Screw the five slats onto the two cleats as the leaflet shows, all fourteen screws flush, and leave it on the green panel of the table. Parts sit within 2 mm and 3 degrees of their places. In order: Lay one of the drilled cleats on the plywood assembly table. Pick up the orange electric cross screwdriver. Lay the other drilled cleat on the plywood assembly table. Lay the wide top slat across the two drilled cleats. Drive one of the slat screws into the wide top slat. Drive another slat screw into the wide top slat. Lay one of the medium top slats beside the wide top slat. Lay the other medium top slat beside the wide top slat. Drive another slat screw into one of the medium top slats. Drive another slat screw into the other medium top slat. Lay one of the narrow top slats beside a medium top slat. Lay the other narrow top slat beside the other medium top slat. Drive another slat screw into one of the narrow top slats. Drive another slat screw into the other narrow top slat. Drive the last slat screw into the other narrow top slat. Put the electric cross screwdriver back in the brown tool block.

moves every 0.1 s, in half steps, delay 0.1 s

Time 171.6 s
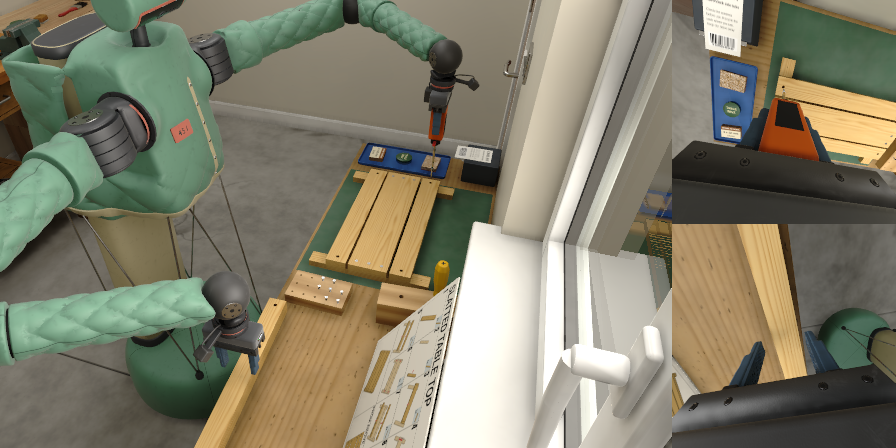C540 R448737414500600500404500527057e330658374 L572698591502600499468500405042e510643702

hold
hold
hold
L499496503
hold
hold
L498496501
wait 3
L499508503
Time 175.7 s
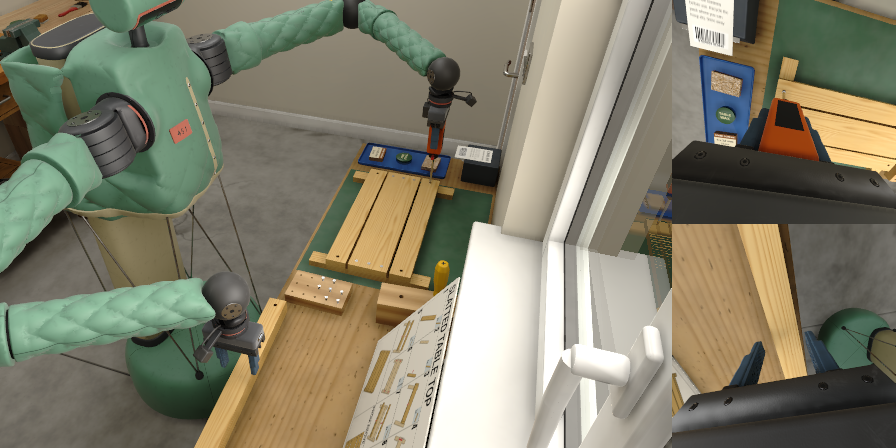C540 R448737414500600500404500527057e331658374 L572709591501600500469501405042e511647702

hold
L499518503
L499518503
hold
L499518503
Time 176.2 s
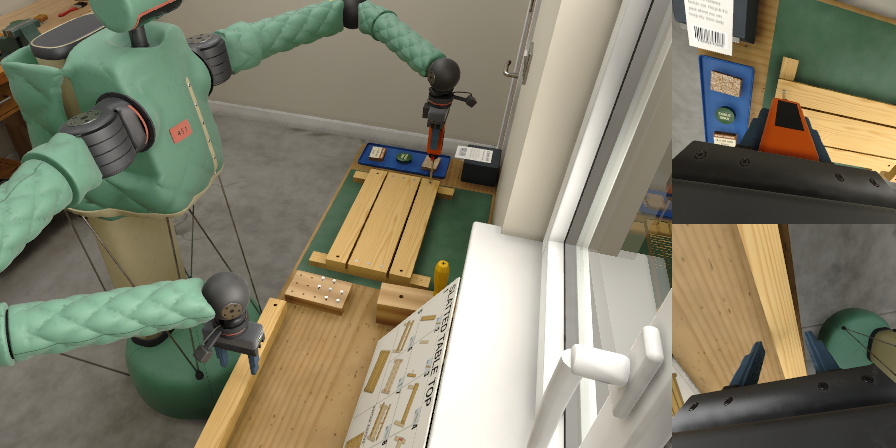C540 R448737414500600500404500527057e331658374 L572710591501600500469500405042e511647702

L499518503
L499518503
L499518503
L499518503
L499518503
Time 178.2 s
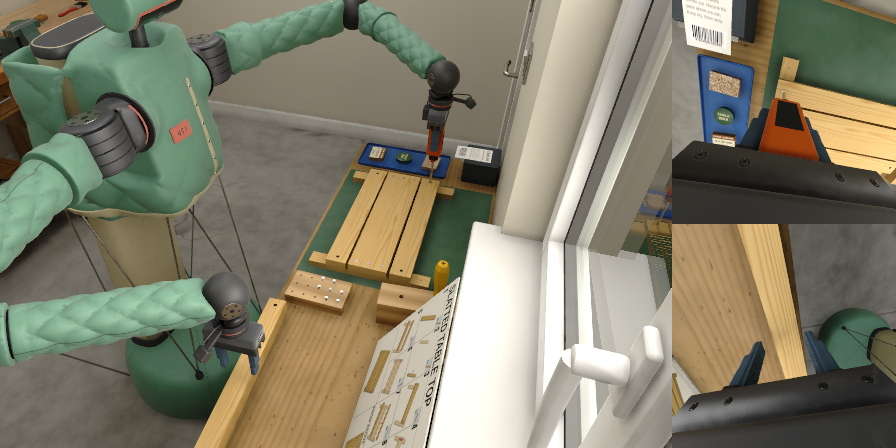C540 R448737414500600500404500527057e331658374 L572711591501600500469500405042e511648702

L496456500
L487448490
L477452477e512478482
L462468454
L448488431
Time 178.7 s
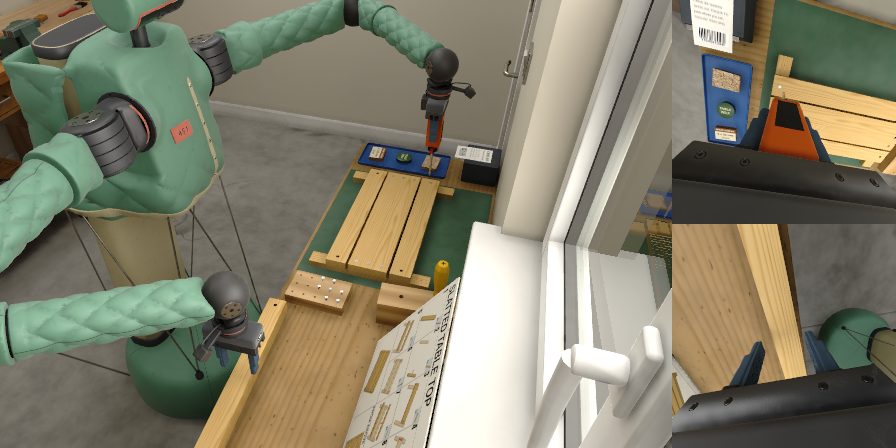C540 R448737414500600500404500527057e330659374 L569701588502600499468500405042e511644701

L437496417
L433496414e538490442
L431496415e538488437
L430496413e540492432
L431496415e540496427
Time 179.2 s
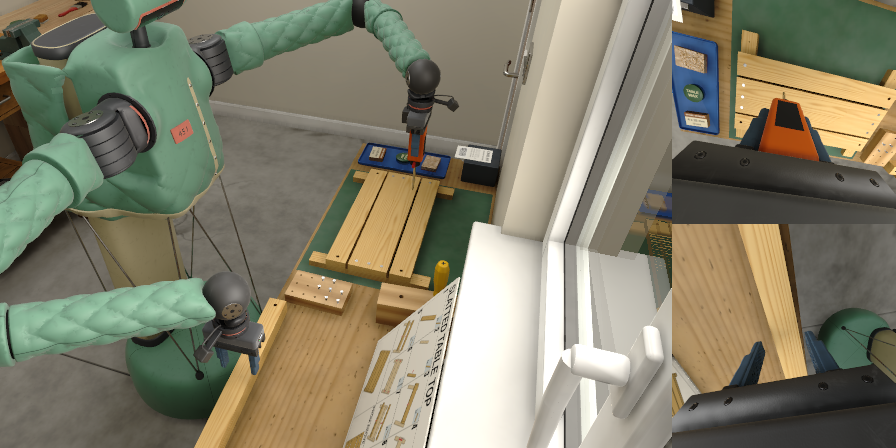C540 R448737414500600500404500527057e330659374 L553701566502600500468500405042e518641690

L431496415e539494421
L432496416e537494420
L431496415e536496418
L433494414e535496412
L430496413e534496408
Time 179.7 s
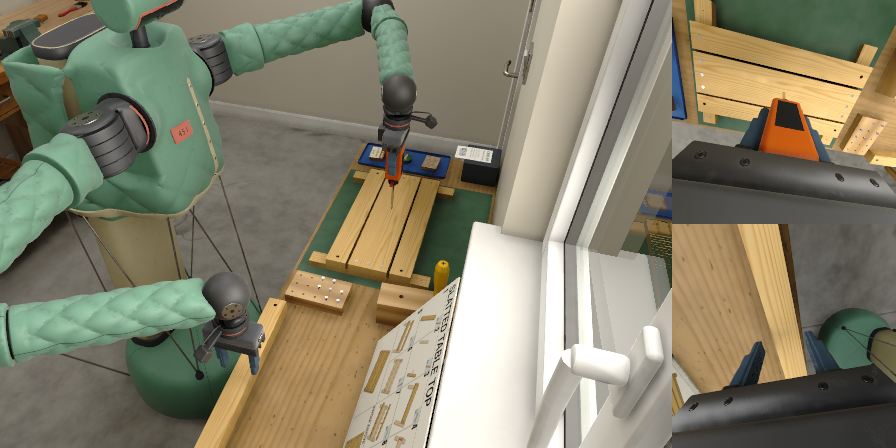C540 R448737414500600500404500527057e331658374 L534701540502600500468500405042e529639667

L431496415e530496401
L432496416e526494401
L431494415e523494395
L434494416e520496397
L431496415e517500390
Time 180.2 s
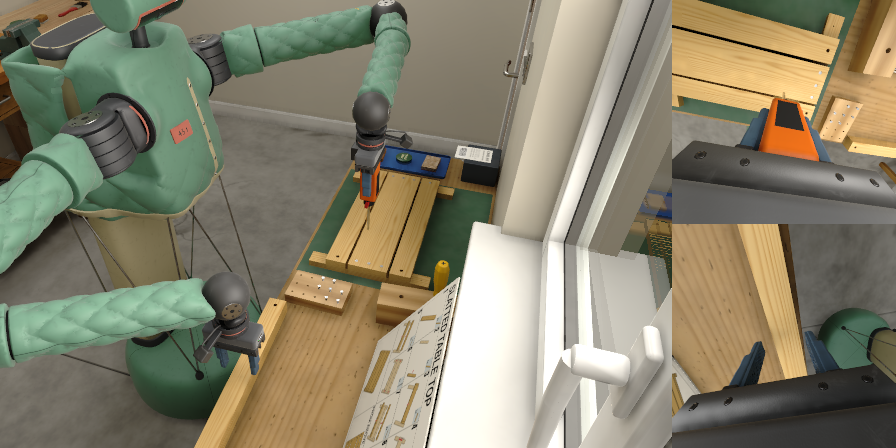C540 R448737414500600500404500527057e331658374 L516701517502600500468500405042e535636642

L431496415e512498390
L432496416e507498387
L432494416e503498389
L431494415e499502384
L435496417e494504389
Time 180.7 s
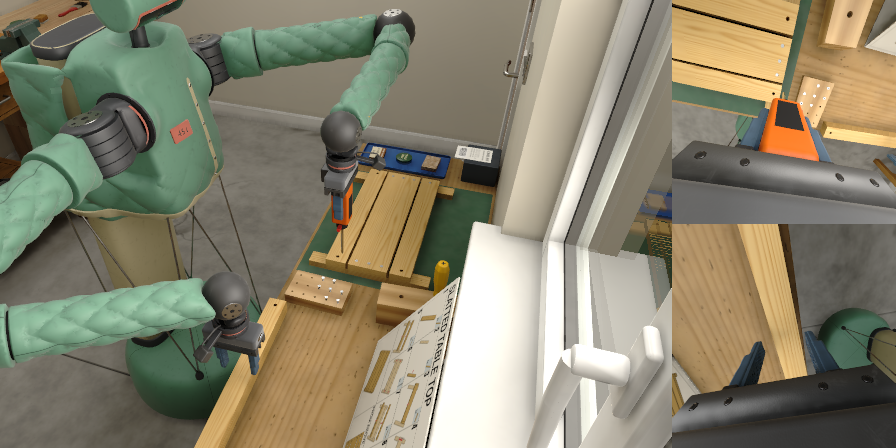C540 R448737414500600500404500527057e331658374 L500701496502600500468501405042e537634619

L441500428e491504401
L451506439e490510413
L468516462e494516442
L484524483e498522466
L492516497e499516483
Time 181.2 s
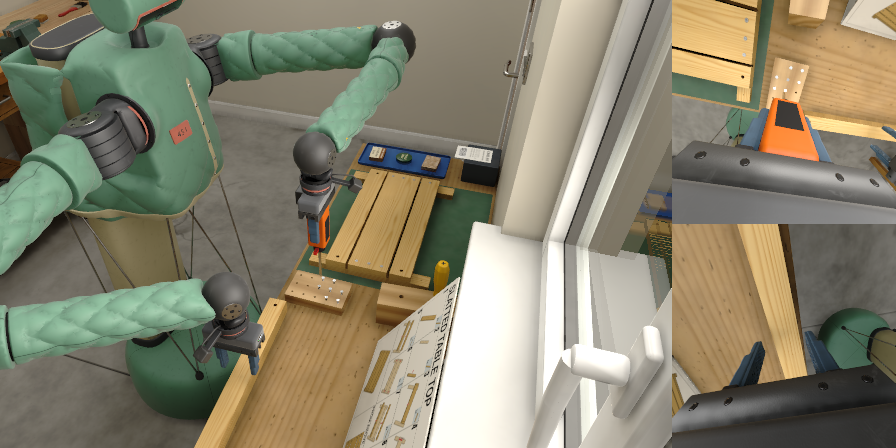C540 R448737414500600500404500527057e331658374 L488704480502600500468500405042e535635597

hold
hold
L499494503
hold
hold
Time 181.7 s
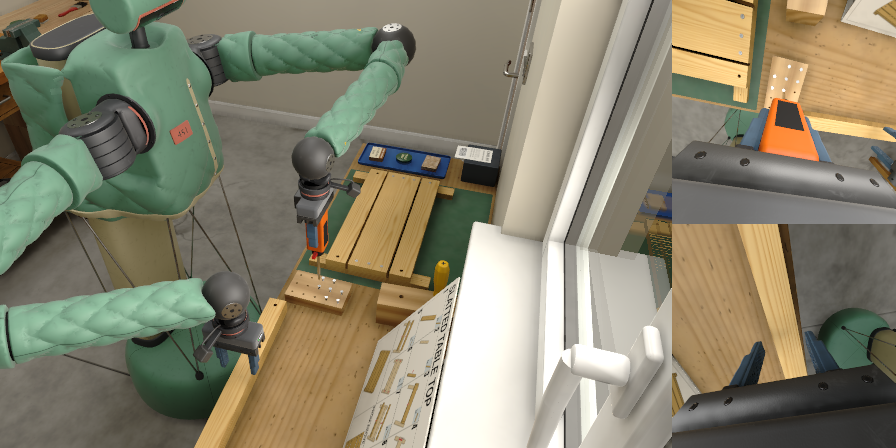C540 R448737414500600500404500527057e331658374 L488706480502600499468500405042e535636596

L499508503
L497518503
L497520503
L499514503
L499510503
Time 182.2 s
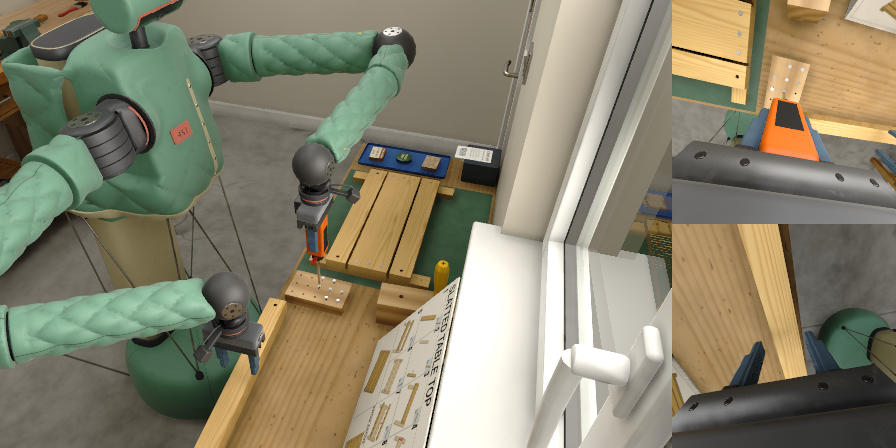C540 R448737414500600500404500527057e331658374 L488710480502600500468500405042e535638596

L499508503
L497504503
L499506503
L498502501
hold
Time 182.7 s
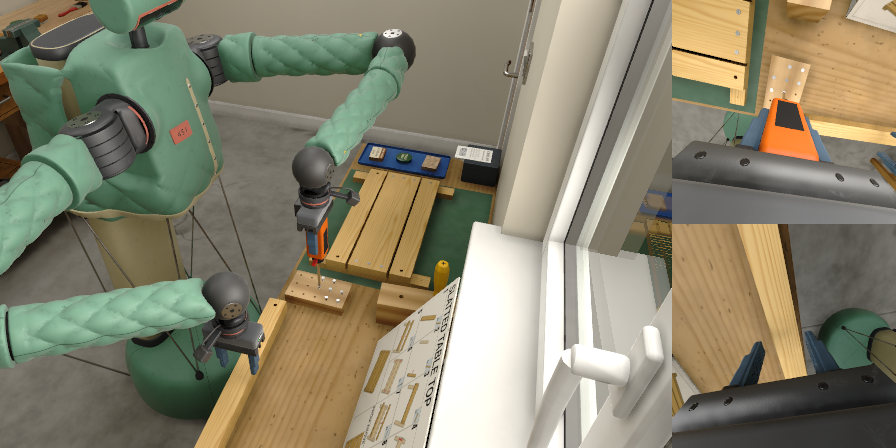C540 R448737414500600500404500527057e331658374 L488711480502600499468500405042e535640596

L496498502
L497492503
L499484503
L499474503
L497466503
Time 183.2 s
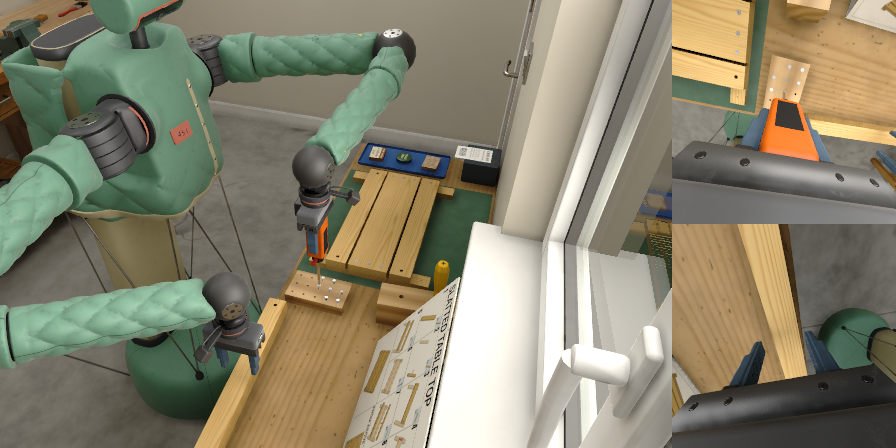C540 R448737414500600500404500527057e331659374 L488710480502600500468500405042e535639596

L497460503
L499454503
L501452502e496476495
L509448505
L521450508
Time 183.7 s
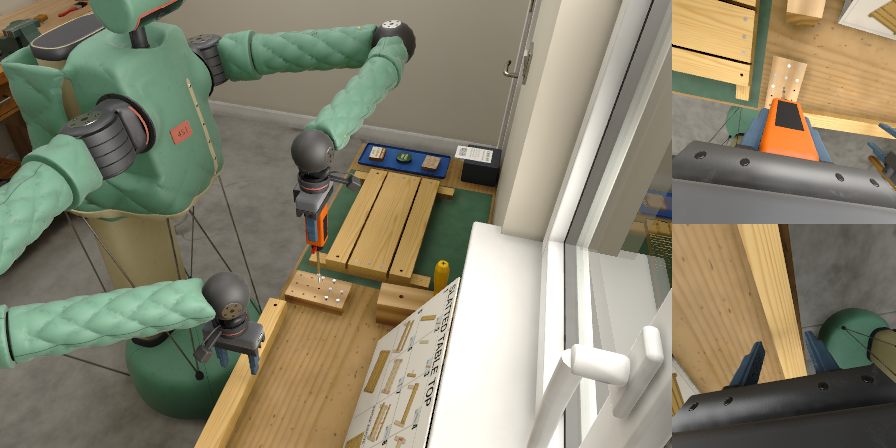C540 R448737414500600500404500527057e331658374 L488700480502600500468500405042e535634596

L549462516
L573478522
L590492526
L595496528e506512539
L600496528e505508541
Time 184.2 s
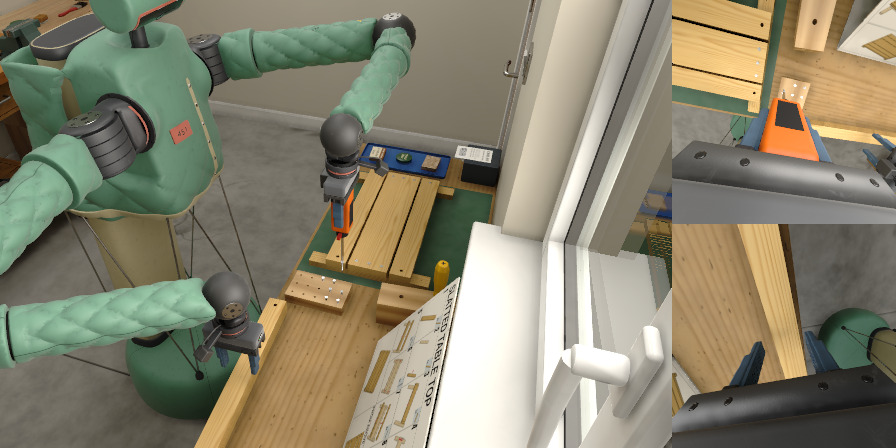C540 R448737414500600500404500527057e331658374 L505694484501600499468500405042e536632606

L600494528e505512535
L596496529e504514529
L595496528e503512527
L588496526e503514521
L571500521e502514510
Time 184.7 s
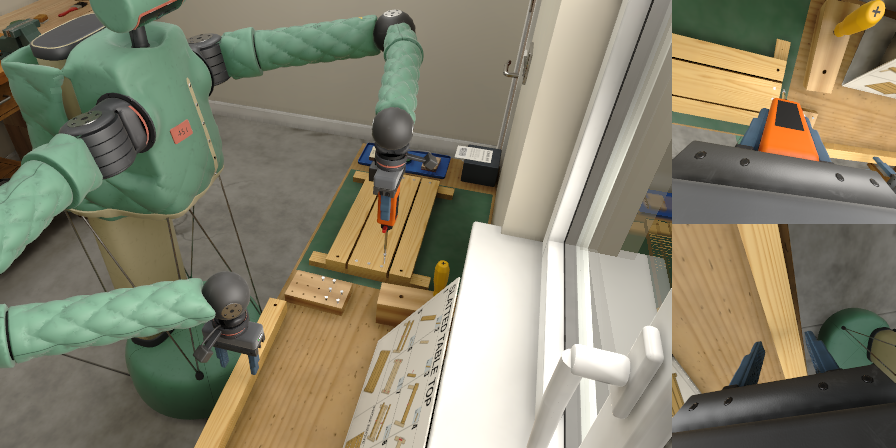C540 R448737414500600500404500527057e331658374 L531694491501600499468500405042e537634617

L549510516e503516501
L526518510e503518497
L509512505
hold
hold
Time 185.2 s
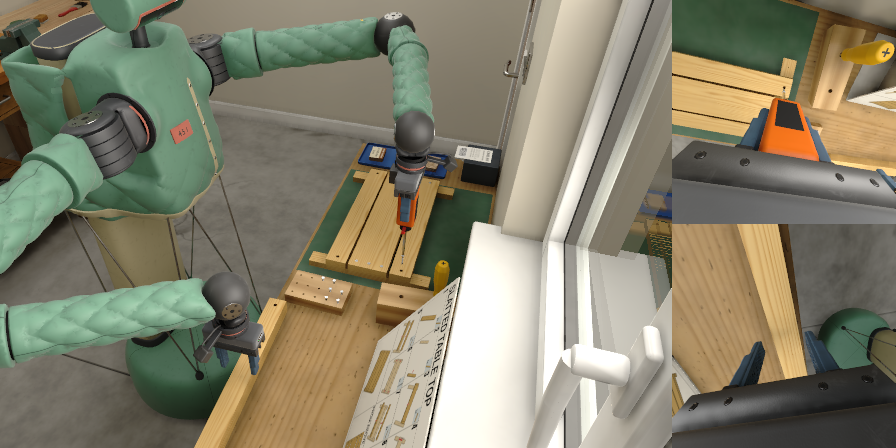C540 R448737414500600500404500527057e331658374 L540698493502600500468500405042e537637620

hold
hold
L499508503
L498522501
L496526502
L496520502
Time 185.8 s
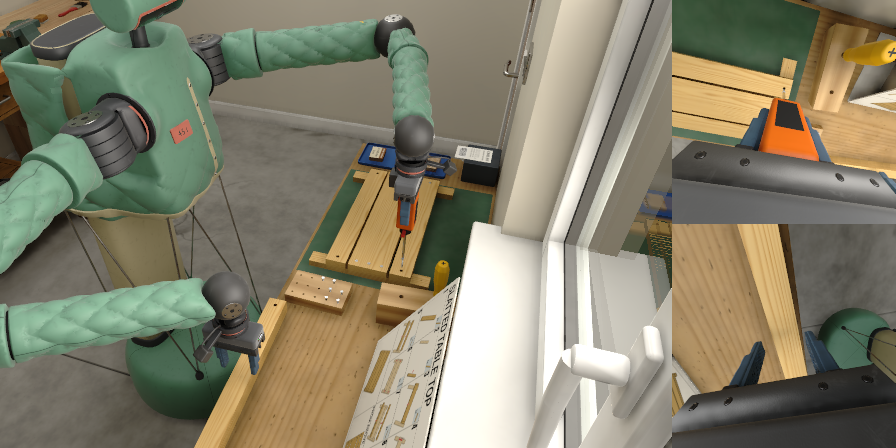C540 R448737414500600500404500527057e331658374 L540701493502600500468500405042e537638620

L497518503
L499518503
L501514502
L503510501
L501506502
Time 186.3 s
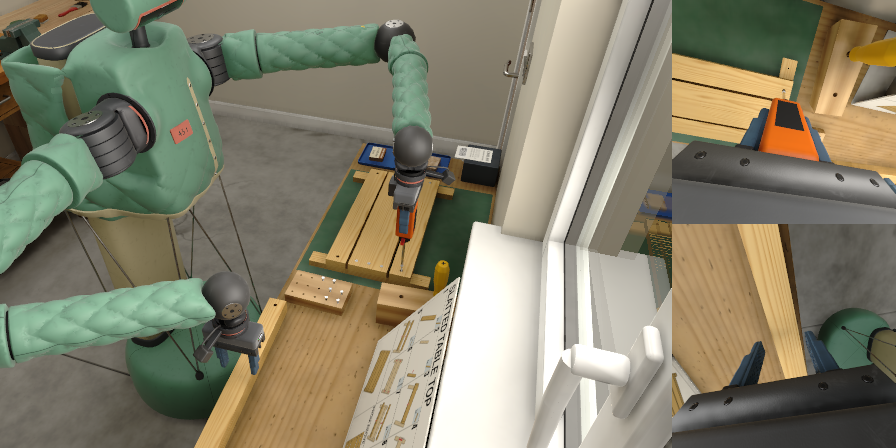C540 R448737414500600500404500527057e331658374 L540707493502600500468500405042e538642620

L499506503
L497504503
L495502504
L495502504
hold
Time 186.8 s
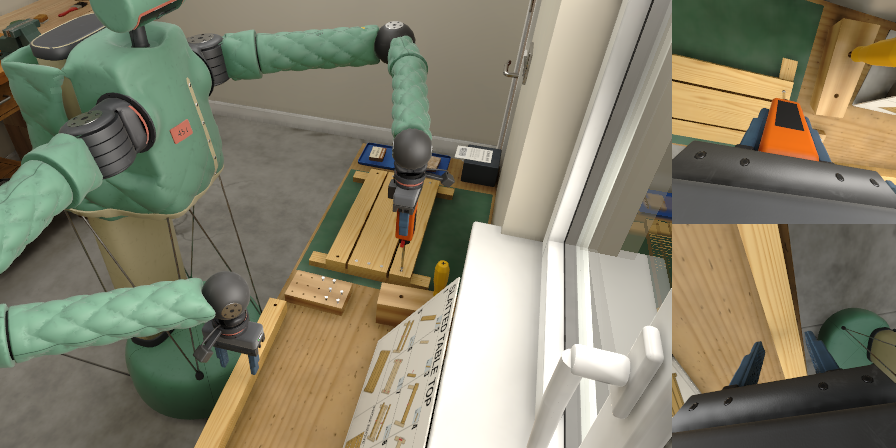C540 R448737414500600500404500527057e331658374 L540708493502600499468500405042e538643620

hold
hold
hold
L497502503
L499508503
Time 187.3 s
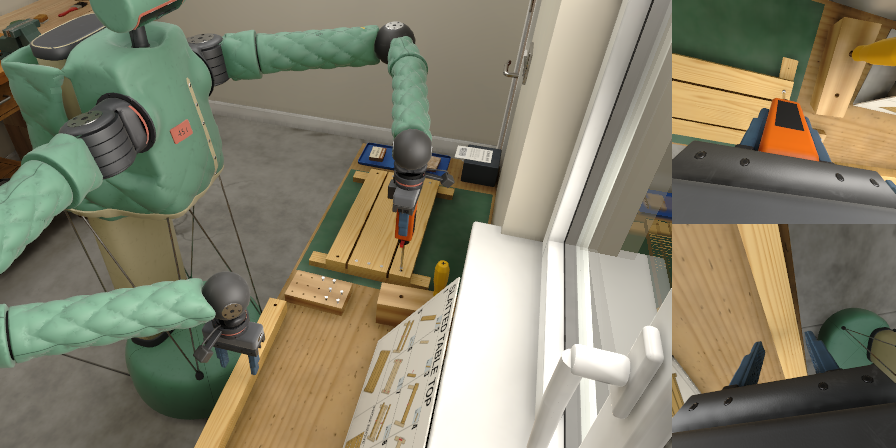C540 R448737414500600500404500527057e331658374 L540709493502600499468500405042e538643620

L499512503
L499516503
L499518503
hold
L499520503
